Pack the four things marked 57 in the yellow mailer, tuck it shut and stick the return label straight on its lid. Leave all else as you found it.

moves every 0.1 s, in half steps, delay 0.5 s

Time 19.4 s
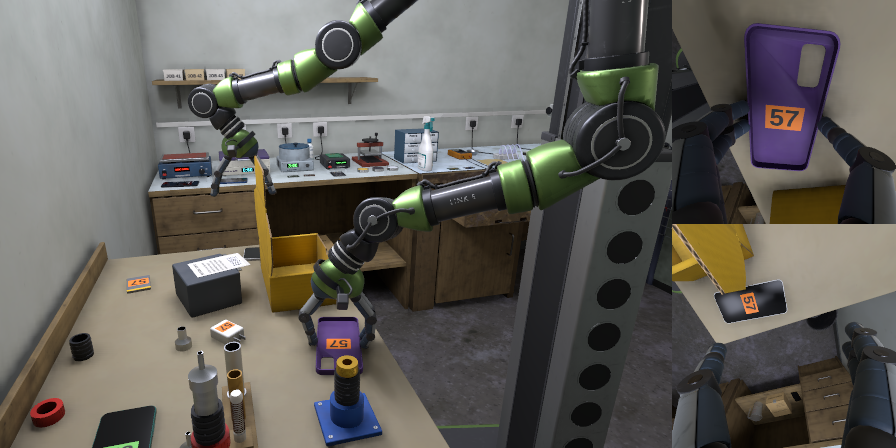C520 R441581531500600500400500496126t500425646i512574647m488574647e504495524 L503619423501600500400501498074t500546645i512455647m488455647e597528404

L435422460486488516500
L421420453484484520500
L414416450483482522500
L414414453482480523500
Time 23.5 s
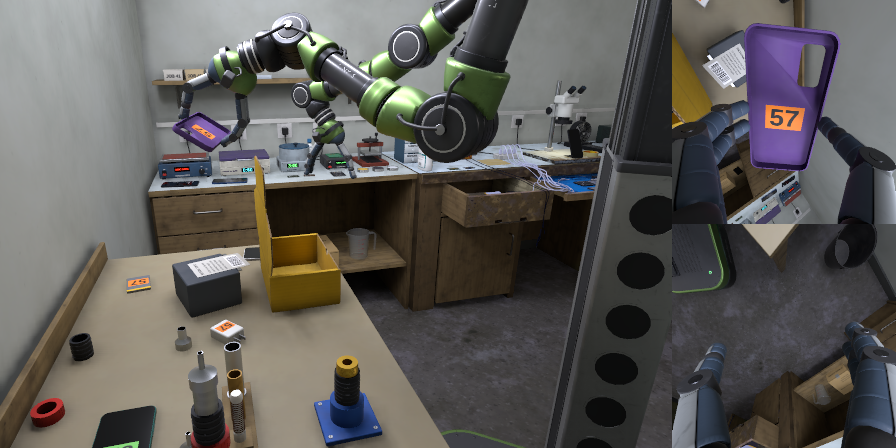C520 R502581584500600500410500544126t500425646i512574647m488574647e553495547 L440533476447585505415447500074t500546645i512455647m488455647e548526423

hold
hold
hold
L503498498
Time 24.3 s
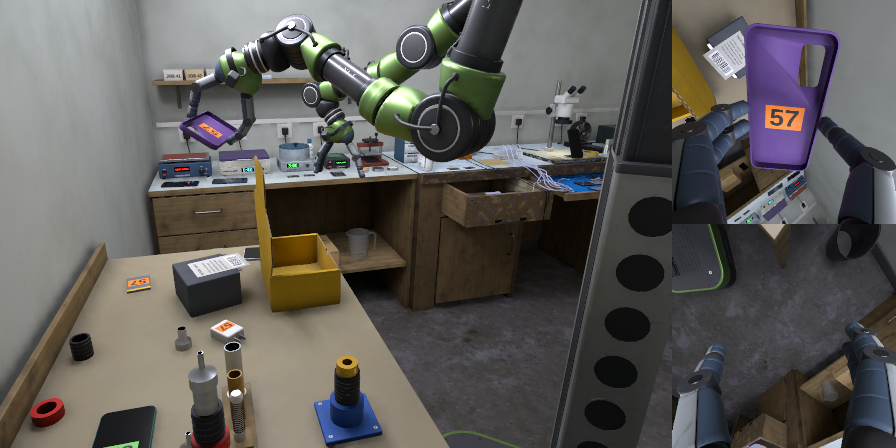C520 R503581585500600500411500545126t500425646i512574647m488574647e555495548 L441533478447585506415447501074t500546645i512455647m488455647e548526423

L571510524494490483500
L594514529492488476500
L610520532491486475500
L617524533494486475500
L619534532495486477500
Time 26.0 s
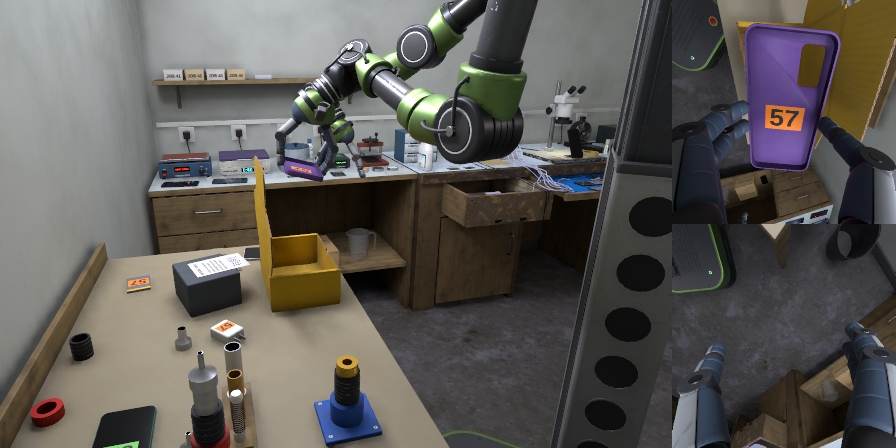C520 R503581585500600500411500545126t500425646i512574647m488574647e555495548 L485563487482598493403481484074t500546645i512455647m488455647e558528422

L488562484509492485500
L494532490506496491500
hold
L501502497
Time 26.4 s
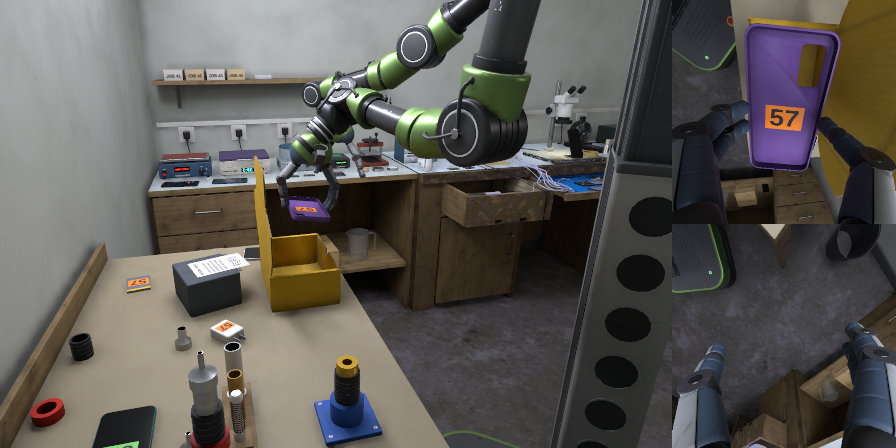C520 R503581585500600500411500545126t500425646i512574647m488574647e555495548 L485582484493600495403492478074t500546645i512455647m488455647e557528420

hold
hold
L495518496
L490538495
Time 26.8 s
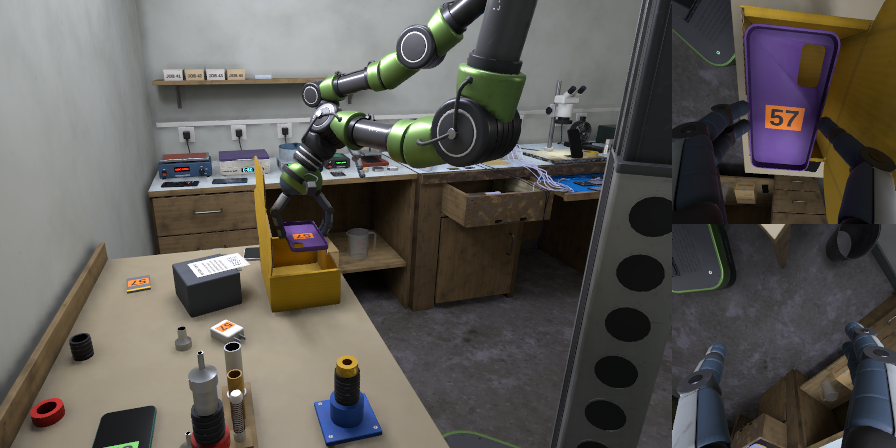C520 R503581585500600500411500545126t500425646i512574647m488574647e555495548 L483592482501600500404501473074t500546645i512455647m488455647e556528421

L486566492502500499500
L487582494
L492592495
L498594497
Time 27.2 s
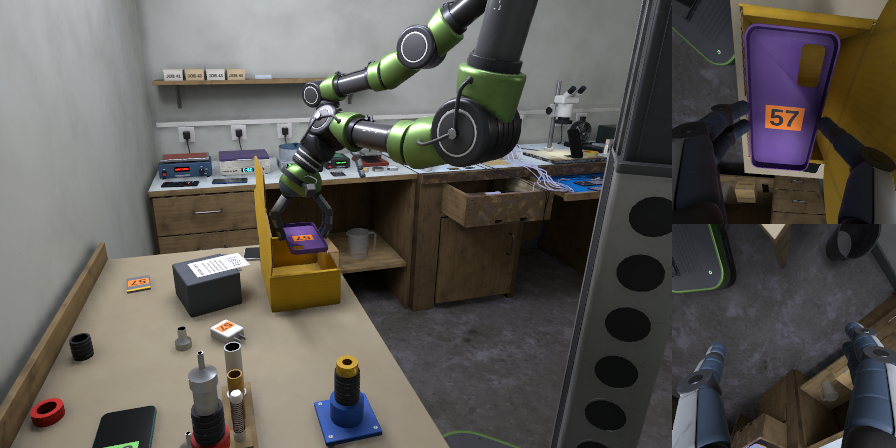C520 R503581585500600500411500545126t500425646i512574647m488574647e555495548 L483593482501600500404501473074t500546645i512455647m488455647e555528421

L501580497
L502562499
L502542499
L502528499
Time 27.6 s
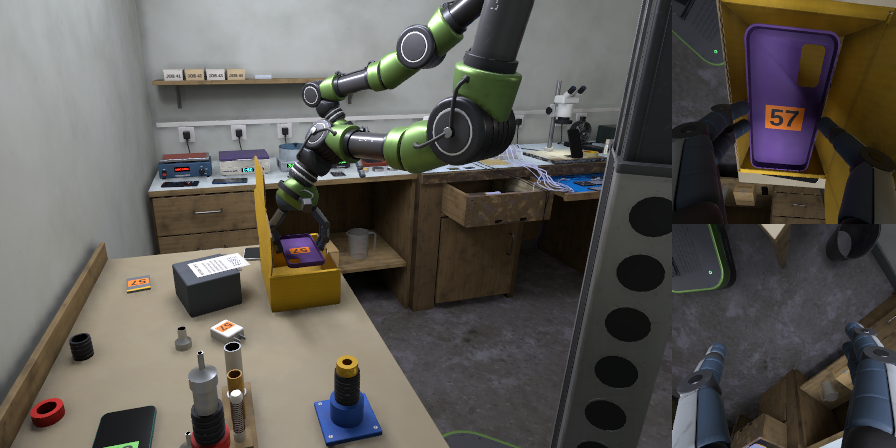C520 R503581585500600500411500545126t500425646i512574647m488574647e555495548 L481604481502600501404502473074t500546645i512455647m488455647e553527423

hold
hold
hold
Lt500492500i500507499m500507499
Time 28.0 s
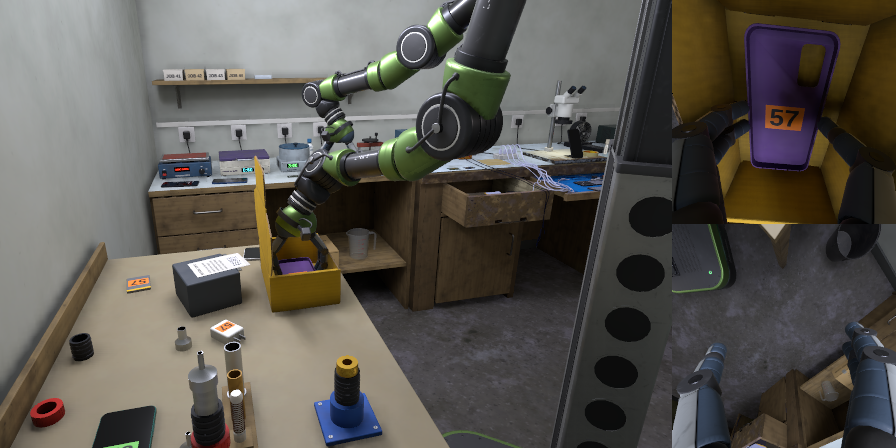C520 R503581585500600500411500545126t500425646i512574647m488574647e555495548 L480617481502600501404502473074t500546645i512455647m488455647e550526427

Lt500497500i500502500m500502500
Lt500501500i500499500m500499500
Lt500502500i500498500m500498500
Lt500503500i500497500m500497500
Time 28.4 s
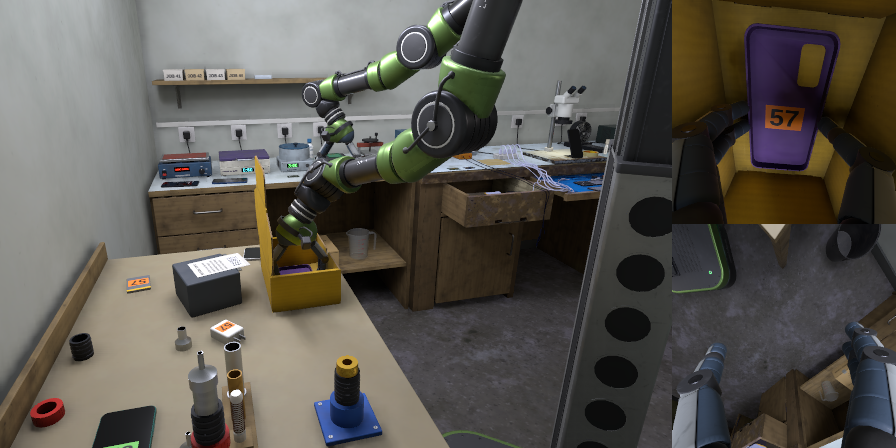C520 R503581585500600500411500545126t500425646i512574647m488574647e555495548 L480620481502600501404502473076t500547645i512454647m488454647e549526427

Lt500504500i500496500m500496500
Lm500497500
Lt500503500
Li500498500m500498500
Lt500502500
Li500498500
Lt500502500
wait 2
L502478499t500492500i500507500m500507500
L501454497t500488500i500511500m500511500
L501420497t500488500i500511500m500511500
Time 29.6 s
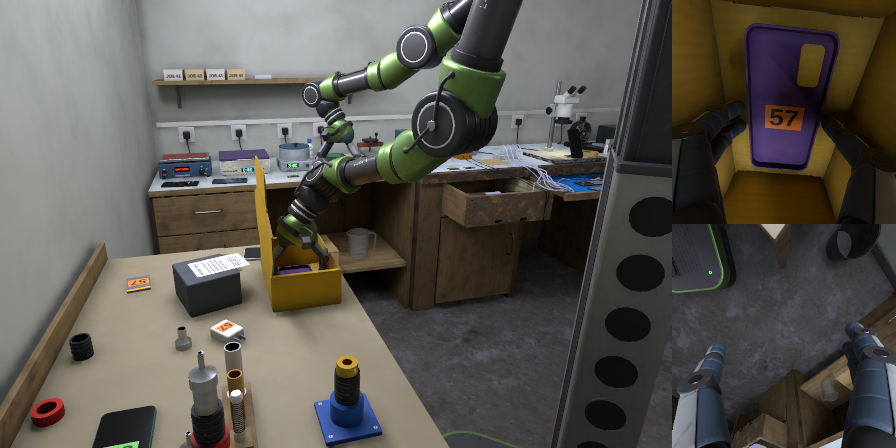C520 R503581585500600500411500545126t500425646i512574647m488574647e555495548 L480620481502600501404502473085t500552646i512450647m488450647e549526427

L502400496500498500500t500497500i500502500m500502500
L503394498t500493499i500505499m500506499
L507404496504492500500t500498500i500501500m500501500
L515418493514480500500t500495499i500505499m500504499
L523428488524464501500t500501500i500501500m500500501
L529432482533450500500m500500501
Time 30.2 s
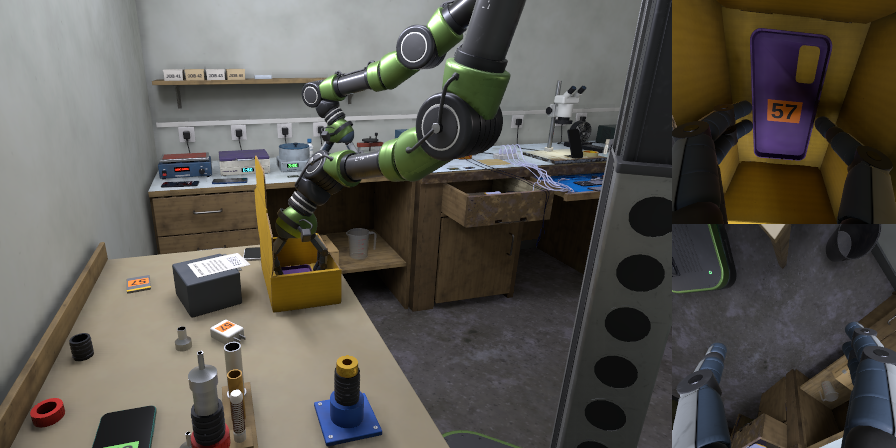C520 R503581585500600500411500545126t500425646i512574647m488574647e555495548 L480611481502600501404502473064t500541646i512460647m488460647e552527424

L530434476540440501500m500499500
L527432471545434500500
L524430466545432500500
L517428463542432500500
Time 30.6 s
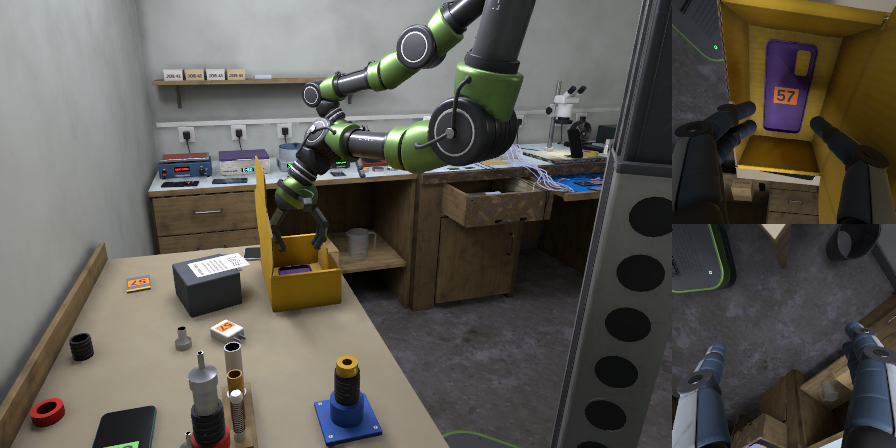C520 R503581585500600500411500545126t500425646i512574647m488574647e555495548 L482595480501600506406503467058t500537645i512463646m488462646e557528419

L509426459541432498500
L500424455541432498500
L492420450541430498500
L488420446540430496500
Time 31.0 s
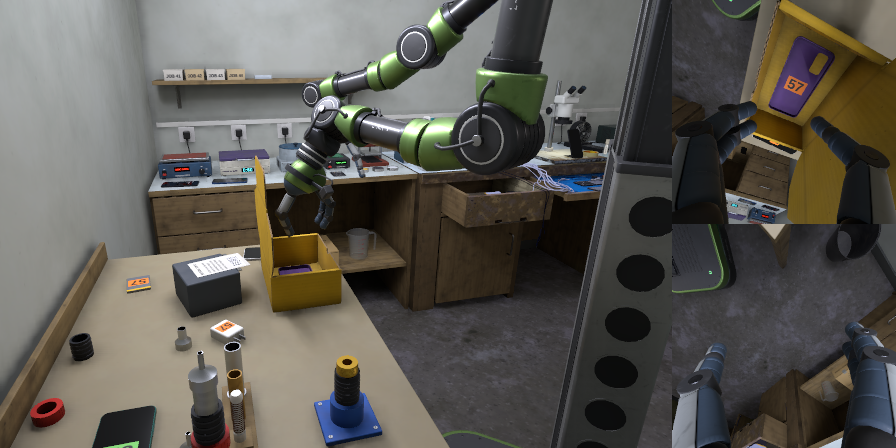C520 R503581585500600500411500545126t500425646i512574647m488574647e555495548 L487582477493595531426516435060t500539645i512462646m488462647e565529409

L480420442539430494500
L471424438539430494500
L461430437539430494500
L453442437540430492500
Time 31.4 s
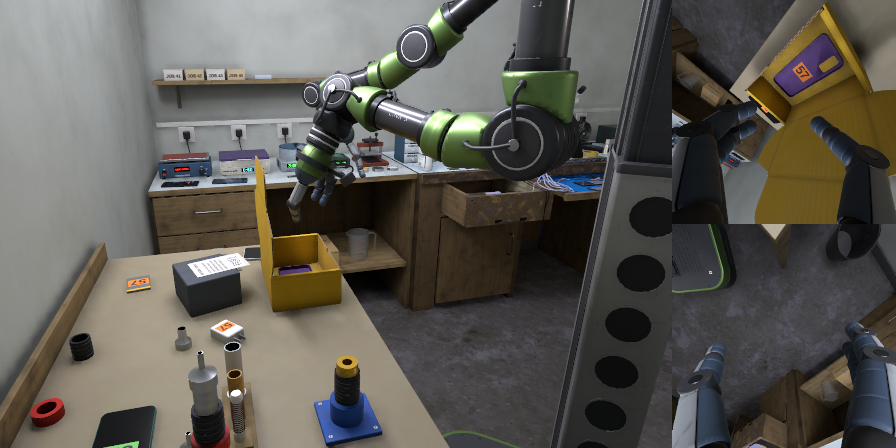C520 R503581585500600500411500545126t500425646i512574647m488574647e555495548 L487569470477585548457535417060t500539645i512462646m488462646e573529403

L446454437538430488500
L437472438536430487500
L432486441534430483500
L429506443534432479500
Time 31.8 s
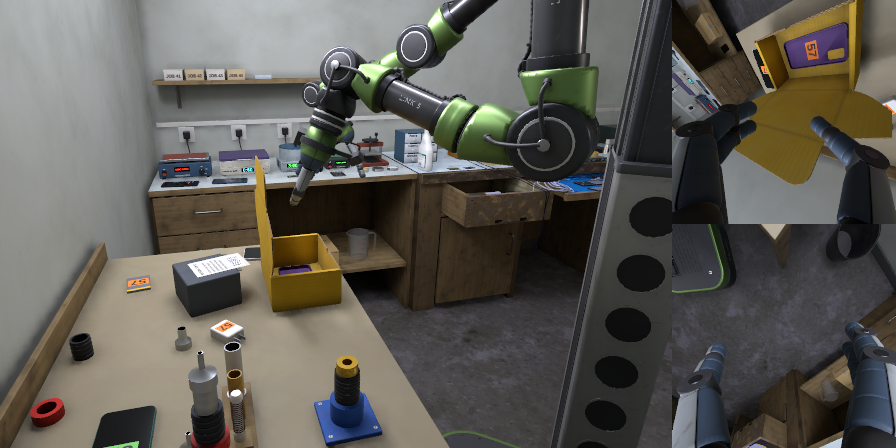C520 R503581585500600500411500545126t500425646i512574647m488574647e555495548 L482556460458574553494556417060t500539645i512462646m488462646e577528402

L427522447532432475500
L426538450529432470500
L428550453526432467500
L433560457524432463500
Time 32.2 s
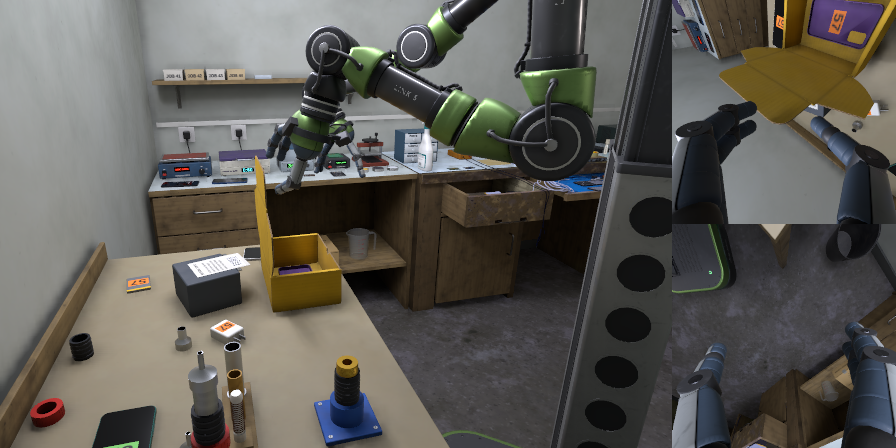C520 R503581585500600500411500545126t500425646i512574647m488574647e555495548 L471550450442566548530571437060t500539645i512462646m488462646e574529406

L441566462523432462500
L449570464520434461500
L458574467518434458500
L469576470516434457500
